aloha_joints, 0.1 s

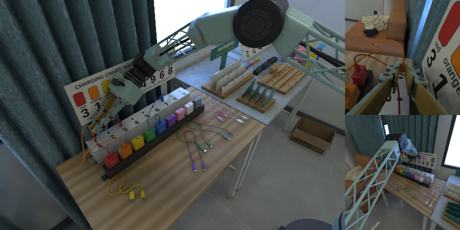R joints -15 64 60 68 58 -114, 1029 542 156, 5 82 -57, 100 -4 2, 16. Torso joints 90. Camera 370 715 744, 55 -51 -66, -69 -72 -2
[-0.262, 1.123, 1.053, 1.183, 1.006, -1.993, 0.09, 0.090]

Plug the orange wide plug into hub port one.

[-0.264, 1.139, 1.069, 1.218, 0.982, -2.031, 0.00, 0.090]
